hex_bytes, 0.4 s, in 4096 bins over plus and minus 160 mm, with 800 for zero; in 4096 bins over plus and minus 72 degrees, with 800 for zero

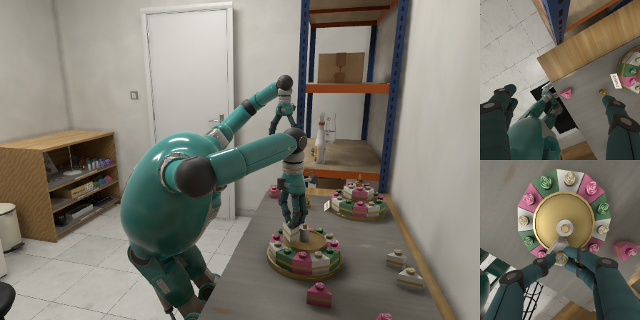R 146 395 832, 0 100 0, 42 -1 -91, 11, tips 0 -14 145, 12 14 146, -12 13 146. L 206 247 1456, 0 100 1, 68 0 -73, 126, tips 0 75 145, 12 -74 147, -12 -74 147. Base. Camera 541, 0 25 97, 100 1 0

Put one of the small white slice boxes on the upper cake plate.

86181C8688008007F5FFF800800800800800800800800800800800800800800800000800800800800800800800800800800800800
